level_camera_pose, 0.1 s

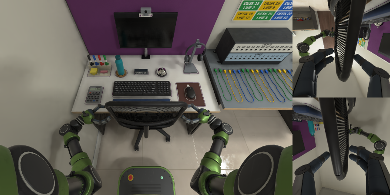R 228 734 362, -99 -2 17, -17 14 -98, 48, tips 0 -38 146, 12 28 147, -12 27 147. L -231 736 357, 99 -2 16, -16 -14 98, 50, tips 0 41 145, 12 -27 147, -12 -26 147. Base. Head 0 57. Camera 1599, 0 84 54, 100 0 0
R557683340401498517483514402048t500500500i500500500m500500500 L442684339599498516484486598050t500500500i500500500m500500500 B500500500 E500500

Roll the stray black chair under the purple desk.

R561683330401498517483514402071t500488498i500510500m500511500 L439684326599498516484486598075t500514499i500489500m500488500
